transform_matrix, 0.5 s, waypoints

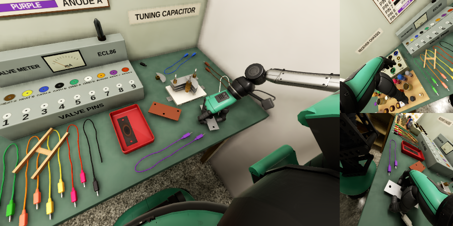R 300 -337 805, -13 4 -99, 28 96 0, 21, tips 17 21 106, 17 72 108, 6 44 75, -10 40 67, -21 39 59. L 320 378 1071, 0 0 -100, -100 0 0, 96, tips 15 12 123, 21 -106 124, 4 -106 125, -13 -107 122, -28 -104 102. Base. Head -28 47. Camera 133 -37 1262, 49 -32 -81, -46 -89 7
right matrix: -0.952 0.278 -0.129 0.300 0.275 0.961 0.036 -0.337 0.134 -0.001 -0.991 0.805; gripper: 0.021; thumb: 0.017 0.021 0.106; index: 0.017 0.072 0.108; middle: 0.006 0.044 0.075; ring: -0.010 0.040 0.067; little: -0.021 0.039 0.059
left matrix: 0.001 -1.000 -0.001 0.320 -1.000 -0.001 0.000 0.378 0.000 0.001 -1.000 1.071; gripper: 0.096; thumb: 0.015 0.012 0.123; index: 0.021 -0.106 0.124; middle: 0.004 -0.106 0.125; ring: -0.013 -0.107 0.122; little: -0.028 -0.104 0.102
base: 0.000 0.000 0.000
head: -0.481 0.820

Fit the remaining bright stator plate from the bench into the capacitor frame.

right matrix: -0.952 0.278 -0.129 0.300 0.276 0.961 0.036 -0.337 0.134 -0.001 -0.991 0.805; gripper: 0.005; thumb: 0.017 0.025 0.105; index: 0.018 0.066 0.106; middle: 0.006 0.044 0.072; ring: -0.010 0.040 0.063; little: -0.021 0.039 0.056
left matrix: 0.001 -1.000 0.000 0.320 -1.000 -0.001 0.000 0.378 0.000 0.000 -1.000 1.071
